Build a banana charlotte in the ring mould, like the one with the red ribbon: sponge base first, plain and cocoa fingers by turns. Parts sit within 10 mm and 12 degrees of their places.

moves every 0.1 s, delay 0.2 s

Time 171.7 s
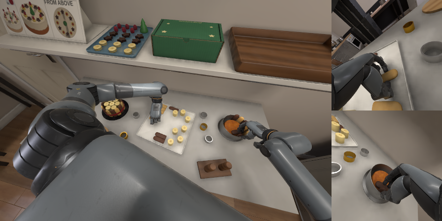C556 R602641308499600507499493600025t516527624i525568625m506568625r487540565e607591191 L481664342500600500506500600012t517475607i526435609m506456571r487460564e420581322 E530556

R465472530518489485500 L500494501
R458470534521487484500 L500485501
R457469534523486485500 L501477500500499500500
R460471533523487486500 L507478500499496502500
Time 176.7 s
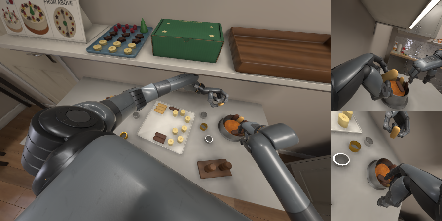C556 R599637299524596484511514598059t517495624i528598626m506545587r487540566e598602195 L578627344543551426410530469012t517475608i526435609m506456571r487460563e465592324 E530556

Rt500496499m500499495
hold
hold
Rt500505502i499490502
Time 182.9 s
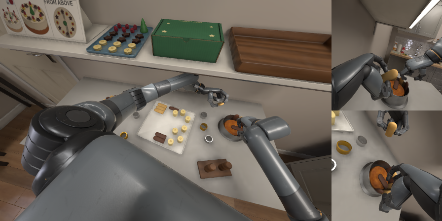C556 R602639310522597486522509597021t517520608i526572609m506544575r487540567e597604204 L578627344543551426410530469012t517475608i526435609m506456571r487460563e464592325 E530556

R506506517507516501500t500499500
R506506517508517501500t500501500i500498500m500500498r500500499
R505506516507516500500t500501500i500499500m500500501r500500501
R504505512505512500500t500502500i500498500m500500499r500500499
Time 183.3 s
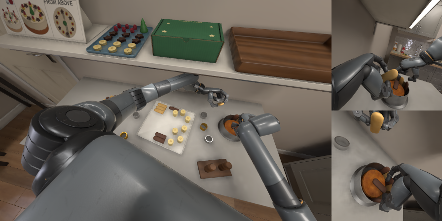C556 R605642316517598490543502590020t517520608i526570609m506544574r487540566e592609210 L578627344543551426410530469012t517475608i526435609m506456571r487460563e464592324 E530556

R503503508504508500500i500501500m500500501r500500501
R502501504502504500500m500500501
hold
hold
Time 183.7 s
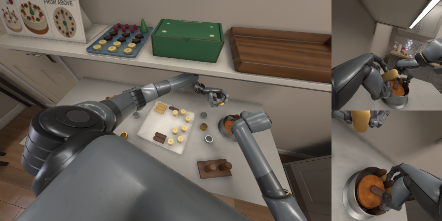C556 R606643320516599493555497583018t518522608i526570609m506544575r487540567e589611214 L578627344543551426410530469012t517475608i526435609m506456571r487460563e464592324 E530556

R499500499
hold
hold
R500503500
R500507500
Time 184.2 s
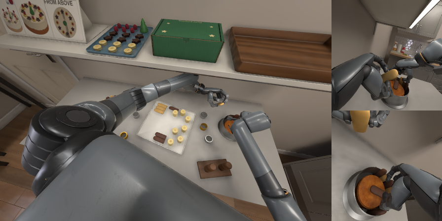C556 R606643320516598493555497584018t518522608i526571609m506544575r487540567e589611214 L578627344543551426410530469012t517475608i526435609m506456571r487460563e465592324 E530556

R500513499
R500517499
R500519500
R499518500
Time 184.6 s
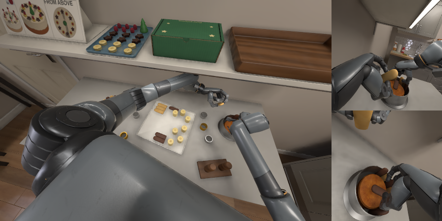C556 R606648320516598493555497584018t518522608i526571609m506544575r487540567e588611213 L578627344543551426410530469012t517475608i526435609m506456571r487460563e465592324 E530556

R499515499
R500510499
R500504500
hold
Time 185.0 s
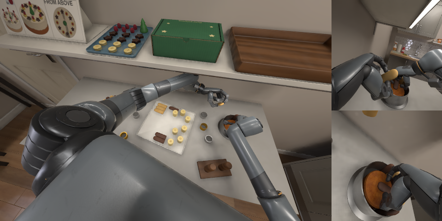C556 R606655320516598493555497584018t518522608i526571609m506544575r487540567e586612212 L578627344543551426410530469012t517475608i526435609m506456571r487460563e464592324 E530556

R500500500500501500500
hold
hold
hold
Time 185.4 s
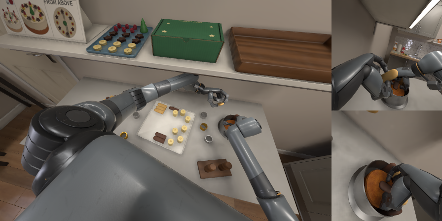C556 R606655320516598493556497583018t518522608i526571609m506544575r487540567e586613213 L578627344543551426410530469012t517475608i526435609m506456571r487460563e465592324 E530556

R500501500
R500502500
R499504500
R499505500
R500504500
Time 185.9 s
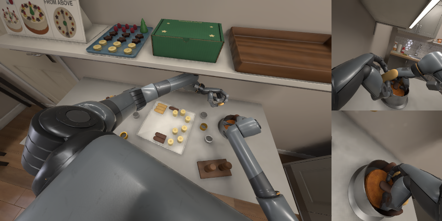C556 R606656320516598493556497583018t518522608i526571609m506544575r487540567e586613213 L578627344543551426410530469012t517475608i526435609m506456571r487460563e464592324 E530556

R500503500
R500499500
hold
hold
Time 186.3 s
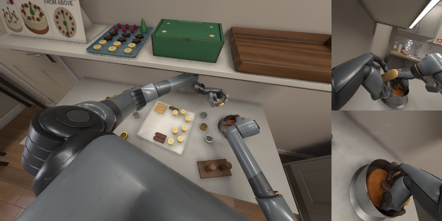C556 R606657320516599493556497583018t517522608i526570609m506544575r487540567e586613213 L578627344543551426410530469012t517475608i526435609m506456571r487460563e465592325 E530556

hold
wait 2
Re508495500
Re521487500
Re529480501
